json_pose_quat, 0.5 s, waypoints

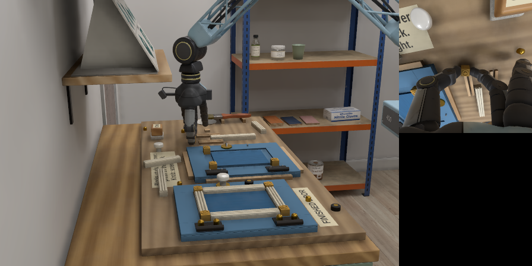R 761 -158 47, -1 -3 -100, -12 -99 3, 15, tips 0 -21 175, 30 113 166, 0 17 178, -30 116 163. Base. Camera 743 1292 507, 0 -95 -30, -100 1 -1
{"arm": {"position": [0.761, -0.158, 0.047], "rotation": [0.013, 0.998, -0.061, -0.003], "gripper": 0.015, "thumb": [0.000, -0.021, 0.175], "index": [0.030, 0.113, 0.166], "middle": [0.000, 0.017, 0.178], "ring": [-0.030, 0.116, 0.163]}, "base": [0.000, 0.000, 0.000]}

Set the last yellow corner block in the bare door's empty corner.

{"arm": {"position": [0.686, -0.121, 0.081], "rotation": [0.014, 1.000, -0.020, -0.002], "gripper": 0.000, "thumb": [0.000, -0.012, 0.173], "index": [0.030, 0.109, 0.170], "middle": [0.000, 0.004, 0.173], "ring": [-0.030, 0.102, 0.173]}}
